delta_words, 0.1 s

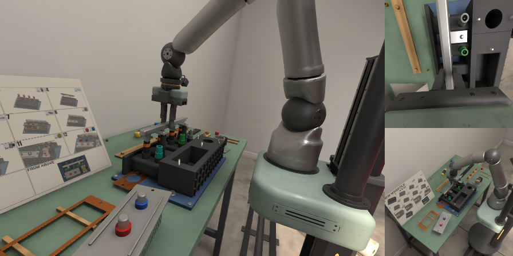R -68 163 633, 0 100 0, 92 0 -39, 20. Base. Camera 311, 3 26 97, 99 -12 0

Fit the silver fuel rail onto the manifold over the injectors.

R down 5 tipaway 0 close 19
